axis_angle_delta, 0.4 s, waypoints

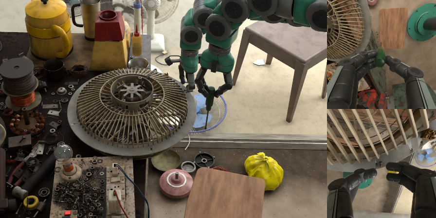R 786 -68 80, 0 0 -100, 52 -85 0, 16, tips 0 -17 129, 12 16 130, -12 16 130. L 650 150 271, 4 0 -100, -100 -3 -4, 12, tips 0 14 145, 12 -15 146, -12 -13 146. Camera 435 1195 1163, 24 -70 -67, -94 -35 3

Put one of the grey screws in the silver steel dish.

right position: 0.3 0.3 -2.2; rotation: 0.55 -0.63 0.54 0.1; gripper: 1.5; thumb: 0.0 0.0 0.0; index: 0.0 0.0 0.0; middle: 0.0 0.0 0.0
left position: 0.0 0.0 0.0; gripper: 0.0; thumb: 0.0 -1.8 -0.8; index: 0.0 1.7 -0.7; middle: 0.0 1.2 -0.4
